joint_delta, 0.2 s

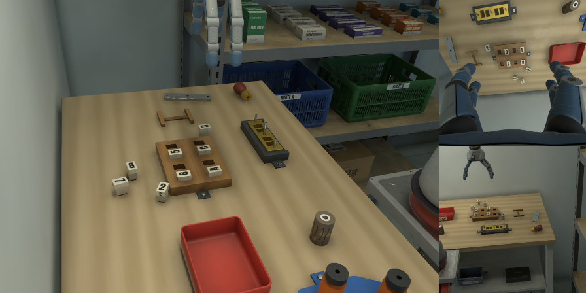R joints 31 9 103 0 68 -116, 709 -244 1069, 0 0 -100, 10 100 0, 126, tips 18 -71 147, 18 72 147, -18 72 147, -18 -72 147. Torso joints 333. Base. Camera 913 366 1299, -29 -77 -57, -95 31 6

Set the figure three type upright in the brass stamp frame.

R528526514500461652484t500510500i500490500m500490500r500510500 B500500500
